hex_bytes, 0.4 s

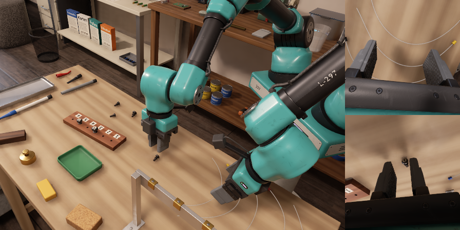R -4 552 584, 2 99 -11, 71 -10 -70, 25. L 165 522 425, -42 86 27, 55 0 84, 77. Camera 599, 4 61 79, 100 -6 0

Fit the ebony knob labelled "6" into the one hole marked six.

82A84187A8F187C68BBBC8008008008008008002D1
